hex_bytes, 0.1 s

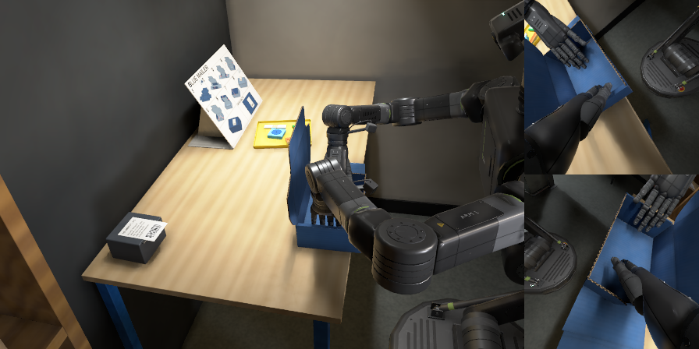R 192 824 1105, 22 95 23, -36 30 -88, 29, tips 56 104 74, 27 144 97, 4 153 103, -18 143 100, -40 123 85. L 109 778 792, -8 90 -43, -18 -44 -88, 30, tips 55 -104 74, 27 -144 97, 5 -153 102, -17 -145 97, -40 -123 86. Base. Camera 1649, -5 57 82, 100 9 0

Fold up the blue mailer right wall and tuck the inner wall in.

800800800800800800DAB8008008008008008008008008008008008008008008008067E48388D282780DB0A800800800800800800800800800800800800800800800800800800
